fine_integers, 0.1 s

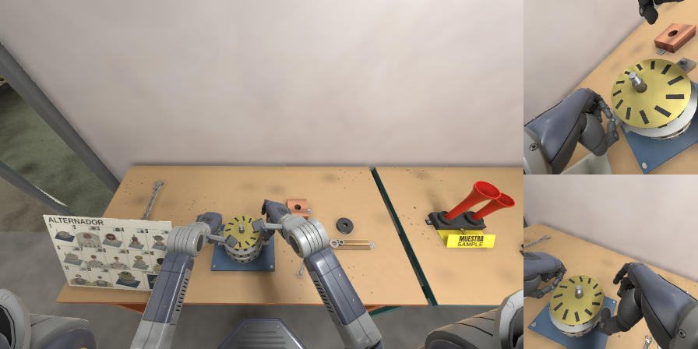R 419 -1 197, 5 40 -91, 100 1 6, 33, tips 16 14 110, 15 80 110, 7 43 74, -10 40 66, -21 39 59. L 419 154 118, 0 0 -100, -99 11 0, 0, tips 18 -36 106, 18 -57 108, 7 -45 64, -10 -43 57, -22 -42 52. Base. Head 0 50. Camera 110 0 810, 64 0 -77, 0 -100 0
41894,-119,19730,-19932,-20358,-4799,3317,1560,1356,10951,1523,8012,11023,655,4333,7396,-959,4037,6592,-2148,3899,5945,41869,15405,11755,-20917,23419,44,0,1802,-3599,10594,1836,-5659,10842,676,-4493,6408,-1046,-4275,5688,-2196,-4154,5184,0,0,0,13,8715

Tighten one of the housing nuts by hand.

41887,-88,19728,-19934,-20361,-4797,3319,1630,1309,10930,1492,8003,11024,656,4335,7407,-960,4040,6605,-2121,3899,5978,41763,15347,11602,-19346,24744,49,0,1945,-4789,9892,2124,-4400,10041,676,-4493,6314,-1066,-4291,5673,-2161,-4151,5179,6,-2,3,9,8710
